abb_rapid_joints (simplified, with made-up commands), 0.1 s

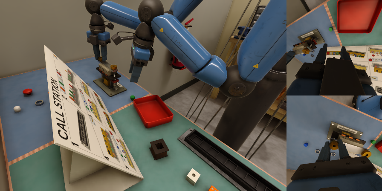R joints -10 33 74 0 -107 -62, 616 -123 137, 1 0 -100, -95 32 0, 28. L joints -22 3 123 0 -111 -148, 440 72 159, 22 -9 -97, -16 98 -12, 45. Torso joints 800. Base. Camera 404 579 440, -1 -80 -60, -100 -2 5
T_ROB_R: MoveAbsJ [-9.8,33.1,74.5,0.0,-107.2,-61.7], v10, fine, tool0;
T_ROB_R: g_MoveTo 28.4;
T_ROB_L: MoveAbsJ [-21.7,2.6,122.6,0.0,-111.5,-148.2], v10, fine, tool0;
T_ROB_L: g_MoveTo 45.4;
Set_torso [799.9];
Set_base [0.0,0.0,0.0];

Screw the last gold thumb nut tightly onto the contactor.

T_ROB_R: MoveAbsJ [-9.8,33.1,74.4,-0.1,-107.2,-58.8], v10, fine, tool0;
T_ROB_R: g_MoveTo 0.4;
T_ROB_L: MoveAbsJ [-21.8,2.5,122.6,-0.1,-111.4,-146.4], v10, fine, tool0;
